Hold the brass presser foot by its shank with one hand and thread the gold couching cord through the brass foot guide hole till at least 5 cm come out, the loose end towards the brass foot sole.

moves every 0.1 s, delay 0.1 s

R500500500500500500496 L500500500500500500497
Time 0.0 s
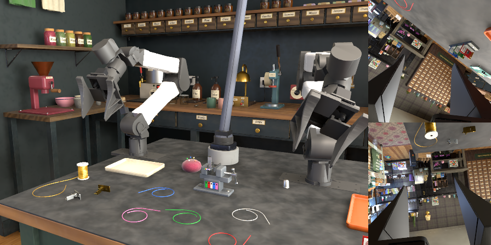C510 R433541489466558426593511466075 L565550409456559432589537475075

R498501497502499500500 L493501500498505499500
R496503492504498499490 L482503501494512497495
R495506486507497499500 L468504502489522495500
R493507482510495500494 L457504502483529493494
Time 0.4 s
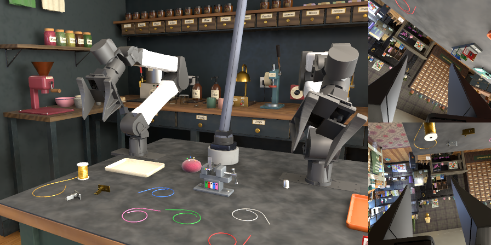C510 R433542488468561427594510468065 L562551410453559435588536469067

R492508479511494501500 L450502501479534493500
R490509478512494501493 L445500501476537493495
R490511477512494501500 L443497500474538494500
R491511477512494501494 L440494500473538494495
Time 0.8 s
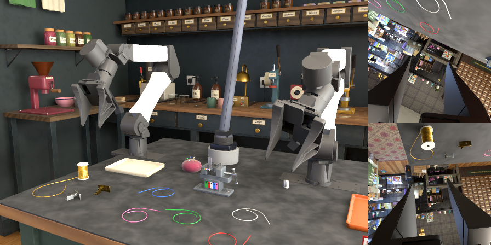C510 R432546482475571434596511476052 L547555414436556447573525437056

R491511477512494501500 L438492501473539495500
R492512478512494501494 L437493502473540496495
R492513480512494501500 L437494503473541497500
R493514482513493501493 L436495505473542498494
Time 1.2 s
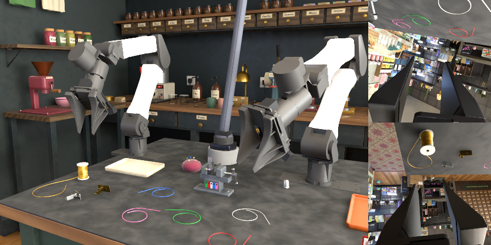C510 R430550476481580442598512483040 L530556417423553465545506411046

R494514482513493500500 L435496507473543499500
R494514481514492500494 L434497509473544499495
R494514482515492499500 L435499511474544499500
R495514482516492499493 L437503513474544499495
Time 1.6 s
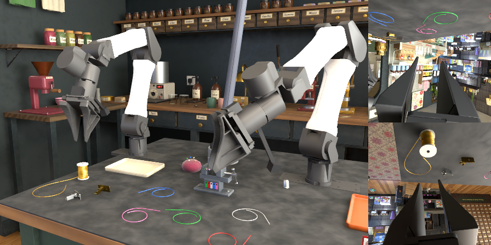C510 R429554469486586452599512492027 L513558420416552487506486401035

R495515482516492499500 L439506515475544499500
R495515483517492499500 L440507516475544498500
R495515484517492498500 L439508517476544498500
R495515484517491498500 L440510518476545497500
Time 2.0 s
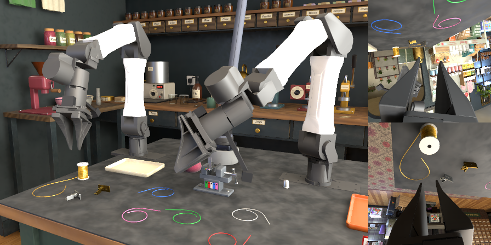C510 R427559461491593464599510501020 L494560424416554510468466412030

R495515485517491498500 L442515521477545495500
R496516486518491498500 L444518523477544494500
R496516486519491498500 L445520524477544493500
R495515486519491498500 L447522523477544492500
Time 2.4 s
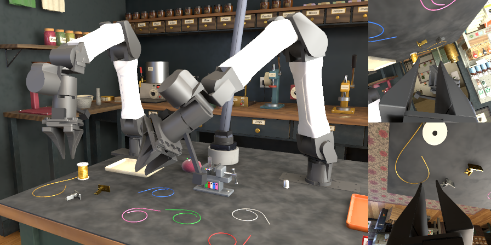C510 R425563454495597477599507510020 L473562428425560529437449441030

R496514487518491498500 L452522522479542491500
R496512490517492498500 L460522520480538490500
R498510495515493498500 L474521518484532490500
R498507500513494498500 L488520515488524490500
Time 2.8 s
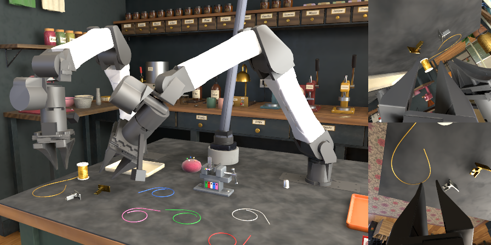C510 R423568447498600490598503518020 L453565433439569540421442479030

R499504504 L499517510492516491500
hold
hold
R500500504
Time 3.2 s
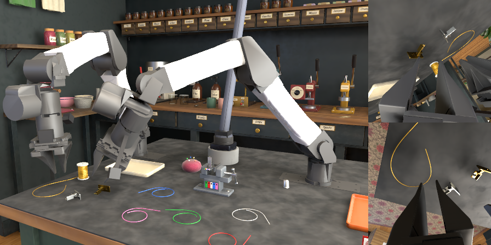C510 R423569447500600498598500521020 L450568436450575543416446497030

L505505500499502498497
R501505500503498502500 L501507503498501499500
R503512499506497503497 L496510508497500499497
R504518498509496505500 L493514512
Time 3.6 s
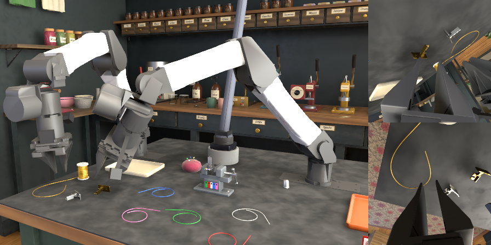C510 R424570447500600501597500523017 L451569438453577543415448499025

R504522498511496506500 L489515515496499500500
R502520498510496507500 L489515512496498500500
R500516499 L491513508
R498510499 L493509502
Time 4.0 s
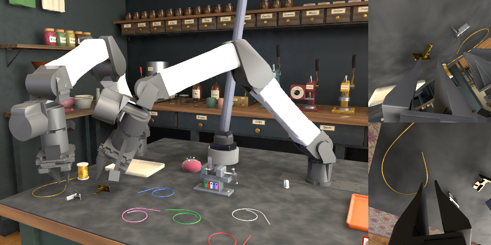C510 R425576446496600509596501527017 L449573442454578542414448501025

L495506499
hold
L498503498499498501500
hold
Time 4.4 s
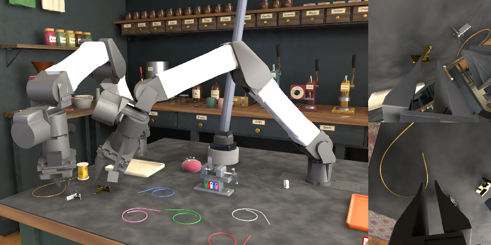C510 R425578446494599511596503528017 L448574443453578540415448501025

L499502498
hold
R497503500500503501500 L496496498500498502500
R496505502499506501500 L495494498502496504500
R495508502499507501500 L494493498504495507500
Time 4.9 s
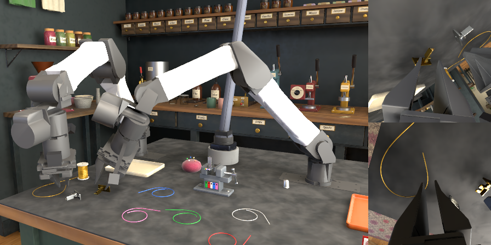C510 R425578446494599511596503528017 L448575443452578540415448500025

R496510502 L492493498506494509500
R497511500 L490496500506494509500
R499512498499503501500 L489503501505496508500
R499511498 L490508502
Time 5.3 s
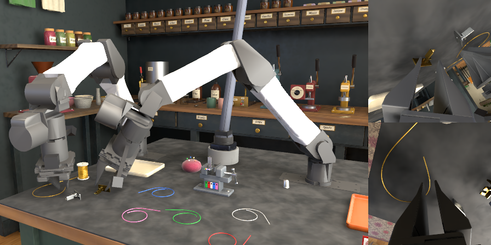C510 R424580447494599511597503523017 L449576442448575540417445495025

L491510502
L493510501
hold
R499505499499501500483 L495507499500499502475
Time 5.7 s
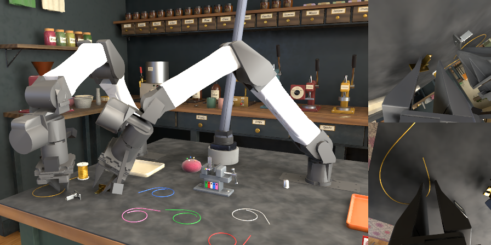C510 R424581447494599511597504522017 L447578443445572542419442492025

hold
hold
hold
L499502499
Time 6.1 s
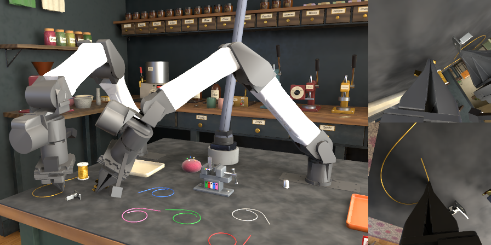C510 R423581447493599511597504522000 L446579443443571542420441491001

R501501500 L500499499
R501497501 L501495499
R501490501 L501488499
R501484501 L501482499
R501479500 L501477499
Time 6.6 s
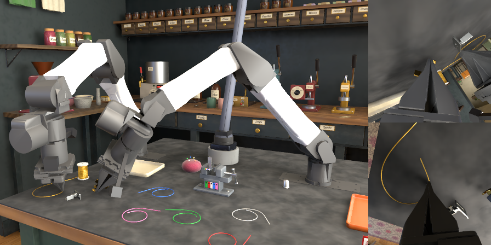C510 R423580447493599511597505522000 L446578443443571542420441492001

R502478501 L501477500
R502482502 L503483500
R503487504 L504489500
hold
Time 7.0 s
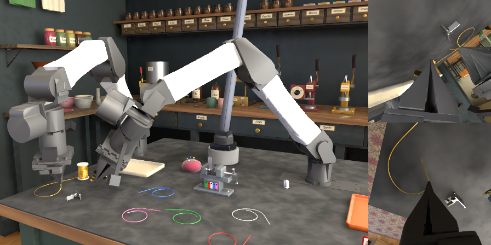C510 R423575446493599509597505522000 L445571443442570542421439492001

R502494503
hold
hold
hold
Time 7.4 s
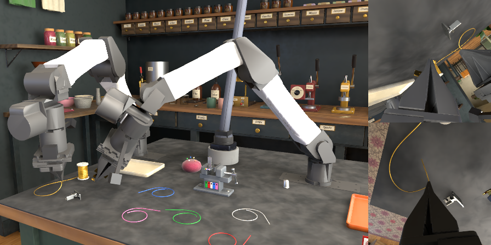C510 R423574447493599510597505522000 L446571443443571542420441492001

L501497500
hold
hold
hold
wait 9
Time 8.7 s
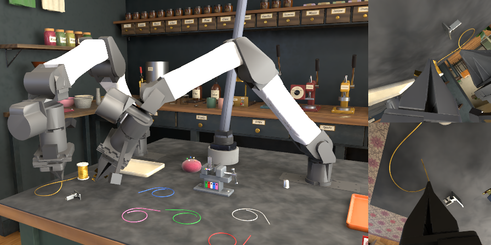C510 R423574447493599511597504522000 L446571443443571542420441492001

hold
hold
hold
hold
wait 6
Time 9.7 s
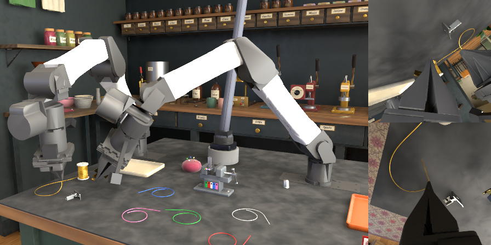C510 R423574447493599511597504522000 L446571443443571542420441492001

hold
hold
hold
hold
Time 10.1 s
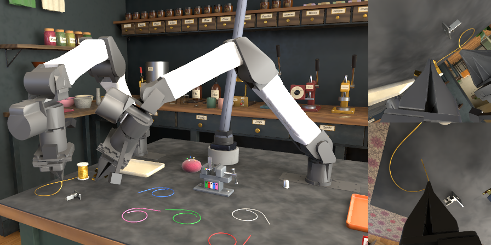C510 R423574447493599511597504522000 L446571443443571542420441492001

hold
hold
hold
hold
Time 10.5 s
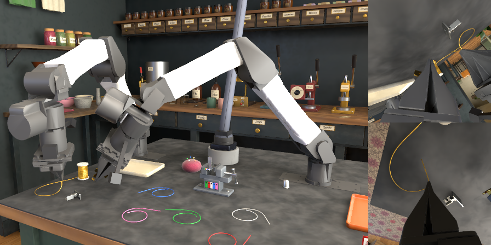C510 R423574447493599511597504522000 L446571443443571542420441492001

hold
hold
hold
hold
hold
hold
hold
hold
hold
hold
hold
hold
hold
hold
hold
hold
hold
hold
hold
hold
hold
hold
hold
hold
hold
hold
hold
hold
hold
hold
hold
L501498499
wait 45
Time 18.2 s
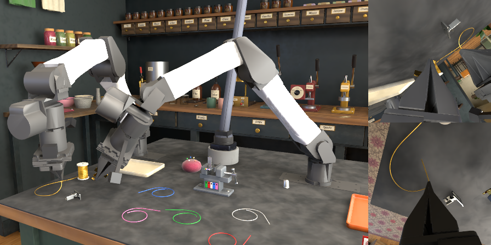C510 R423573447493599510598504522000 L446571443443571542420440492001

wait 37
R501496501498496500500 L507498499504497498500
R501492501496490501500 L514496500508495496500
R502487503493484502500 L519493502514492494500
R502484504490479503500 L521489504519491492500
R503482505489475505500 L521486506523490490500
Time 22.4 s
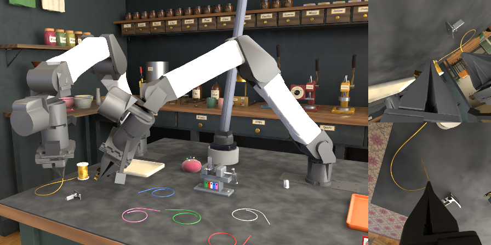C510 R424572448492599508596505526000 L448570442443570542419443487001

R504482506488473506500 L520486508525489489500
R505482505488473507500 L519489511526489487500
R507483506488473509500 L518492512527490486500
R509483506488474510500 L516494514527490485500
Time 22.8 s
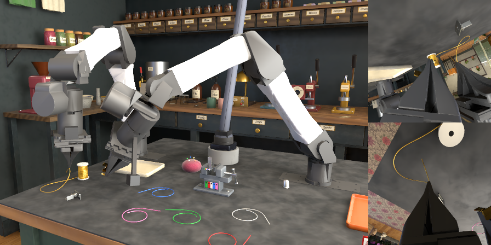C510 R427566452488599497588512546000 L453567442444566550417453469001

R511484507488474511500 L515495515527490484500
R513485507489475512500 L514498516527491483500
R515486508490476513500 L513498516527491482500
R516487509490477514500 L511499517527491481500
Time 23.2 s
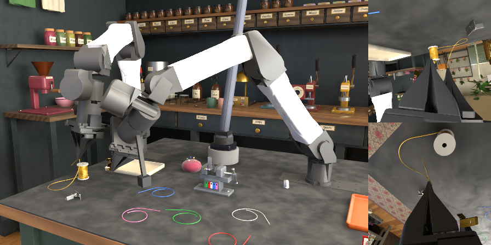C510 R432562457483597484573523564000 L456565444446561558416471453001

R516488510491478515500 L509499518526491480500
R517489511492478516500 L508499519526492479500
R518490511493479516500 L507500520525492479500
R518490512494480517500 L506500521525492478500
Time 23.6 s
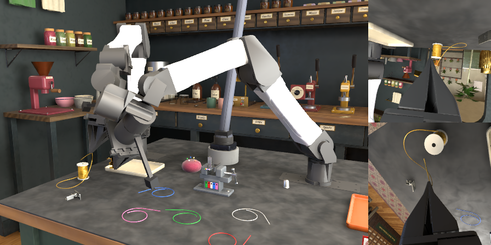C510 R439559462477593472554536576000 L457565448450555567418495443001

R519491512495481517500 L506501521524491477500
R519493513496482518500 L504502521524491477500
R519495515497483518500 L503502522523491476500
R517497517498484519500 L501503523522491476500
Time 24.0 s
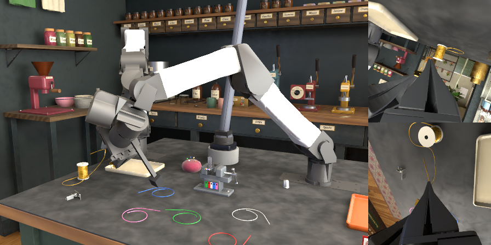C510 R446557467471588463531545584000 L457565452454550574424520439001

R517498518498485519500 L500503524522491475500
R515500517499486520500 L500503525521491475500
R514502516500487520500 L499503525521491474500
R513503516502488520500 L498503526520491474500
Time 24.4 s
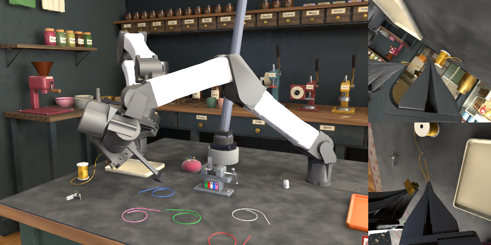C510 R454558472466583456507549587000 L456567457458545578435545439001

R512504515503488520500 L497503526519490474500
R511505514504488519500 L499504527518490473500
R510506513505488519500 L499503527517489473500
R508507511506488519500 L498502527516489475500
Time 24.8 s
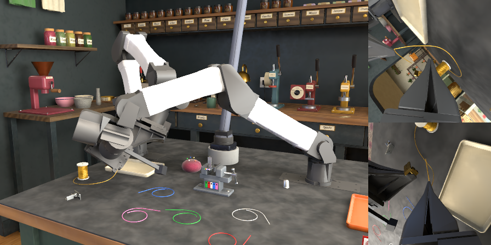C510 R460560476459578453485545588000 L455569464461542582453567443001

R507509509507488518500 L497502527515489476500
R506509507507489517500 L497503525514489477500
R505509505507490515500 L495501522512490481500
R503506503505492511500 L495499517509491485500
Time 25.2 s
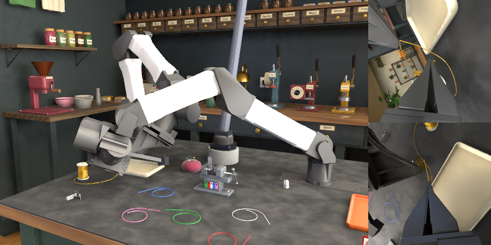C510 R464564479452575453466533588000 L456572472464541584477583449001

R501504501503494508500 L495496512506493490500
R500501500
hold
L496495501
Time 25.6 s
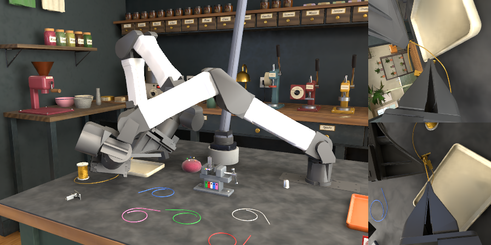C510 R465566480449573454457525587000 L456573477464540584493589455001

R500499499500499502500
hold
hold
R499499498 L499495500502498497500
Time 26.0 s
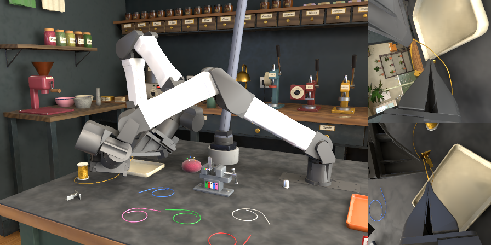C510 R465566480449572454457525587000 L455572477463540584493589455001

L499493501504497494500
R498500498 L500490502507495490500
R498500498 L501488503509494488500
L501488503510494487500
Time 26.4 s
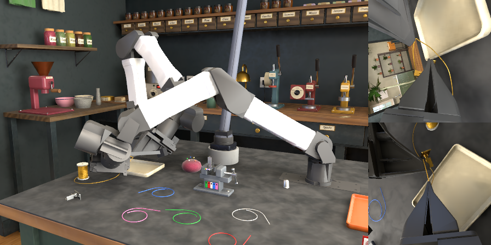C510 R465566480448572454457524587000 L455572477463540584497590456001

R498500498 L501488503509494488500
R498500499 L499488502508496492500
L499490502506497494500
hold
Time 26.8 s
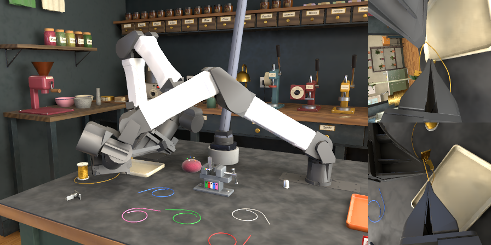C510 R464567480448572455457524587000 L456571477463538585511592463001

R499498498
hold
hold
R497498499
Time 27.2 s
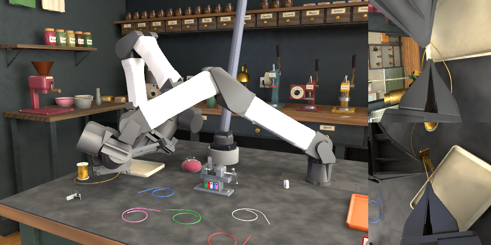C510 R464567480448572455457524587000 L456570478463538585515593465001

R494498500
R493498500
hold
hold
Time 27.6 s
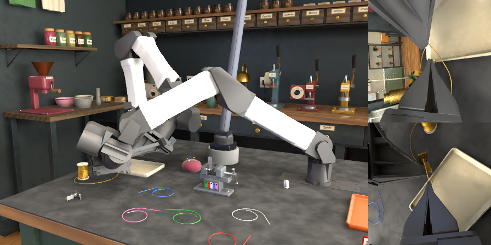C510 R462567481448572454457524587000 L456570478463538585515593465001

hold
R499499498
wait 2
R499498498
R498499497
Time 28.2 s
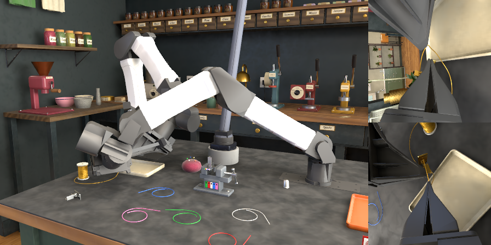C510 R462567481448572455457524587000 L456570478463538585515593465001

R497499497
R497499496
R497498496
R498498496
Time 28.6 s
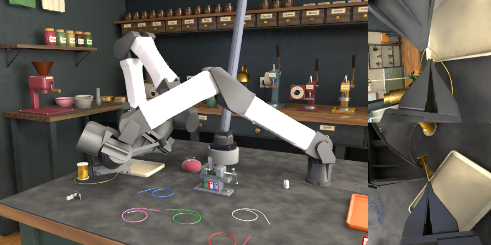C510 R461567480448572455457524587000 L456570478463538585515593465001

R497498496
R496499495
hold
hold
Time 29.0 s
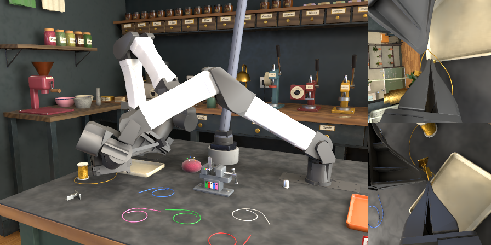C510 R460567480448572455457524587000 L456570478463538585515593465001

L500495500
hold
R500498498
L502496502500501503500
L504496503499502505500
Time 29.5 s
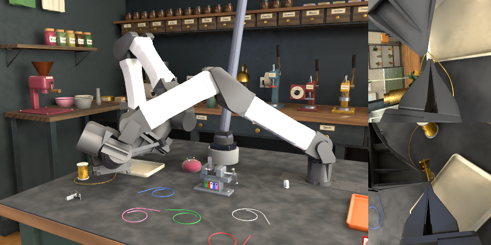C510 R460567479448572454457524587000 L456570477463538585515593465001

R500497500 L506496505497503508500
R501496501 L508497505495504511500
R502495502 L510497505494505513500
R503496503 L510498505493505513500
